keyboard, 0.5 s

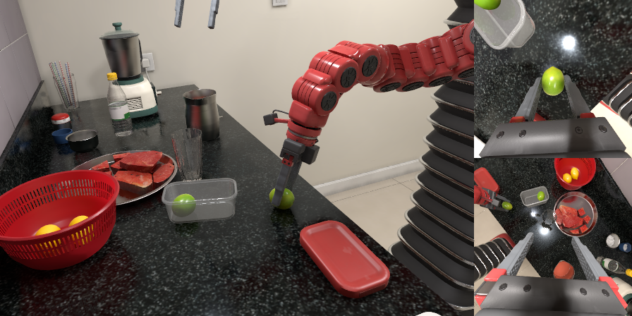R -110 82 948, -20 90 -38, -93 -6 35, 80. L 73 432 688, -29 95 -6, 50 21 84, 45. Camera 462, -3 44 90, 100 6 0

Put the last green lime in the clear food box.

L> a43 r71 s3 k11 e11 j2 x2
